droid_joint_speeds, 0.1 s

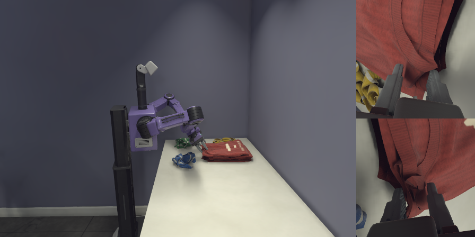R joints 109 18 63 118 -91 -91 53, 467 -29 877, 56 -10 -82, 81 -14 57, 32. L joints 116 46 51 128 -110 -65 14, 494 132 877, 56 -10 -82, -81 14 -57, 35. Torso joints 702. Base. Camera 69 -1587 1456, 14 97 -21, 99 -15 -3

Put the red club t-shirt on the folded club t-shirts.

[0.12, 0.13, 0.21, 0.03, 0.52, 0.03, -0.29, 0.62, 0.29, 0.03, 0.04, 0.01, 0.80, -0.10, -0.40, 0.62, 0.000, 0.000, 0.000, 0.00]
